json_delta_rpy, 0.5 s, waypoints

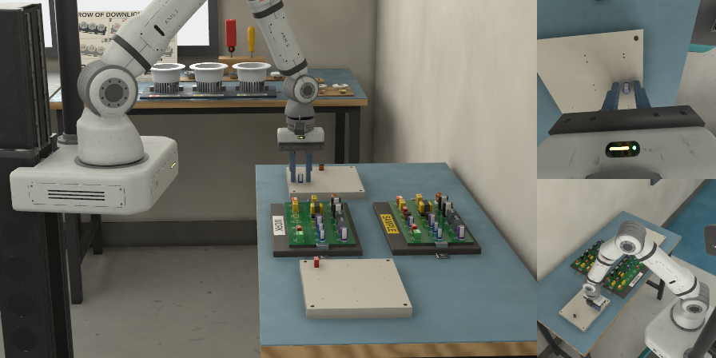R 461 242 33, 0 0 -100, -99 -16 0, 26. Base. Camera 670 -1866 680, -13 95 -29, 99 13 -1

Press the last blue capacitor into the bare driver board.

{"arm": {"position": {"x": 0.0, "y": 0.0, "z": 0.2}, "rotation": {"roll": 0.0, "pitch": 0.0, "yaw": 0.1}, "grip": 0.00}}
